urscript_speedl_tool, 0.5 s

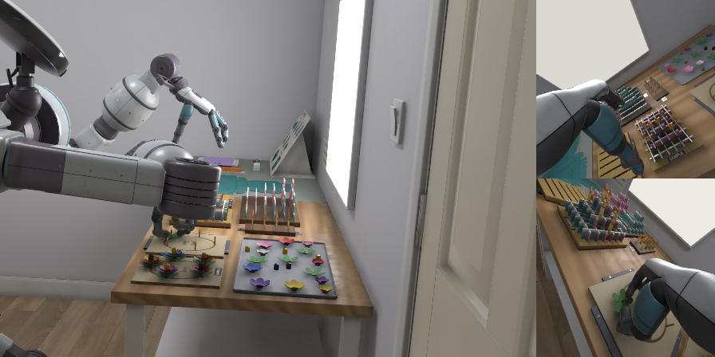R -225 526 1855, 0 100 0, 82 0 57, 12, tips 24 34 133, 26 79 136, 9 55 88. L -199 296 2175, 0 100 0, -100 0 2, 119, tips 21 14 152, 30 -130 154, 6 -130 154. Camera 538, 1 18 98, 100 -7 0

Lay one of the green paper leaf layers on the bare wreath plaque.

speedl(in_tool([0.000, 0.000, 0.000, 0.00, 0.00, 0.00]), a=5) # right
rq_move(204) # right
set_thumb([0.000, -0.016, 0.005]) # right
set_index([-0.002, 0.025, 0.000]) # right
set_middle([0.000, 0.000, 0.008]) # right
speedl(in_tool([0.000, 0.000, 0.000, 0.00, 0.00, 0.00]), a=5) # left
rq_move(0) # left
set_thumb([0.000, 0.000, 0.000]) # left
set_index([0.000, 0.000, 0.000]) # left
set_middle([0.000, 0.000, 0.000]) # left
